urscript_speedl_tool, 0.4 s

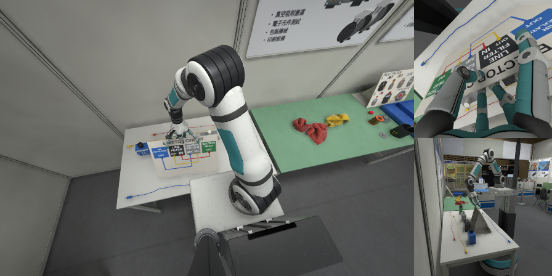R -147 725 413, 5 97 -25, -20 26 94, 0, tips 0 -9 144, 89 -29 145, 5 3 146, -5 3 146, -89 -29 145. Base. Camera 976, 0 86 51, 100 0 0

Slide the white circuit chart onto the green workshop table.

speedl(in_tool([-0.178, 0.000, 0.000, 0.00, 0.00, 0.00]), a=5)
rq_move(211)
set_thumb([0.000, 0.000, 0.000])
set_index([0.000, 0.000, 0.000])
set_middle([0.000, 0.000, 0.000])
set_ring([0.000, 0.000, 0.000])
set_little([0.000, 0.000, 0.000])
set_base([0.000, 0.000, 0.000])
